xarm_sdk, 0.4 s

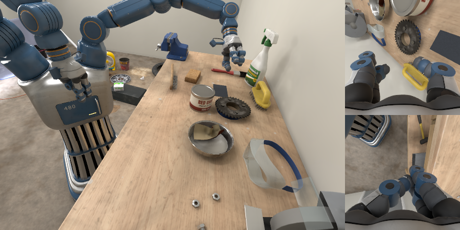R 385 10 113, 13 11 -98, 78 61 17, 0, tips 0 9 107, 14 22 124, -16 22 124. L 521 594 163, 64 -31 -71, -64 31 -71, 59, tips 0 32 114, 15 -62 122, -15 -37 118. Camera 951 -3 447, -62 45 -65, 54 84 7
right.set_servo_cartesian([384.9, 9.9, 113.4, 170.0, -0.2, 128.1])
right.set_gripper_position(0)
right.move_thumb(0.0, 8.8, 107.0)
right.move_index(13.7, 22.2, 124.1)
right.move_middle(-16.1, 21.9, 124.1)
left.set_servo_cartesian([521.4, 593.7, 163.4, -135.0, 0.0, -115.9])
left.set_gripper_position(435)
left.move_thumb(0.0, 31.8, 114.4)
left.move_index(15.1, -61.7, 121.7)
left.move_middle(-15.2, -37.3, 117.6)

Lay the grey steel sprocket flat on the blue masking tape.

right.set_servo_cartesian([385.1, 10.0, 113.3, 170.0, -0.2, 128.1])
right.move_thumb(0.0, 10.4, 106.0)
right.move_index(12.6, 23.9, 124.3)
right.move_middle(-16.2, 24.2, 124.2)
left.set_servo_cartesian([518.4, 595.6, 175.1, -134.9, -0.1, -116.0])
left.set_gripper_position(443)
left.move_thumb(0.0, 31.4, 114.8)
left.move_index(15.1, -63.4, 120.1)
left.move_middle(-15.2, -37.2, 117.4)
